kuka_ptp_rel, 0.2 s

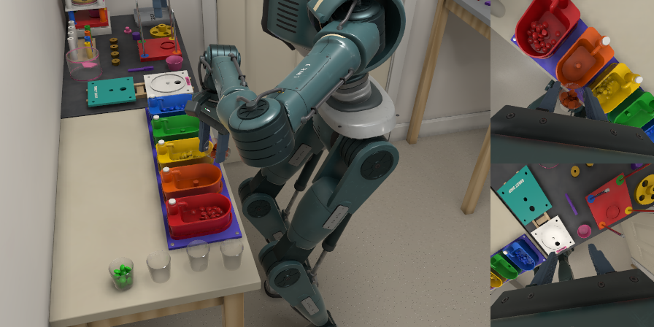R joints 107 84 -102 120 -86 94 -127, 355 -378 209, 0 0 -100, -30 -95 0, 60. L joints 79 44 -99 136 64 -90 124, 315 149 96, 15 9 -99, 50 -87 0, 44. Torso joints 409. Base. Camera 456 1056 801, -18 -76 -63, -97 23 0

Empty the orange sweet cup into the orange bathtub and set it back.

L: GRIP(41.2)
